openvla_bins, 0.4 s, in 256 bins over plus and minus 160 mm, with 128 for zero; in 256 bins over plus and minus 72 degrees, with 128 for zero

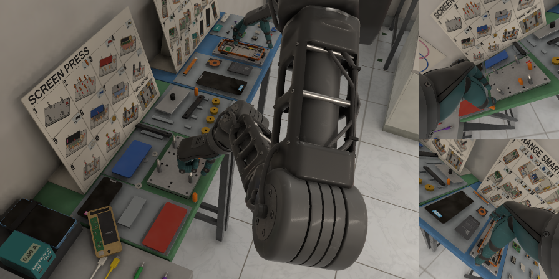R 147 -328 1278, -2 68 73, -98 -16 13, 96, tips 15 -12 123, 21 106 124, 4 106 125, -13 107 122. L -33 72 910, -1 68 74, 98 16 -13, 12, tips 15 -28 125, 15 -66 126, 6 -44 74, -10 -40 66. Base. Camera 801, 2 -68 -73

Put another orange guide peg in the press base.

128 128 128 128 128 128 255 128 128 128 128 128 128 128 128 128 128 128 128 128 156 123 128 119 118 31 128 128 128 128 128 128 128 128 128 128 128 128 128 128 128
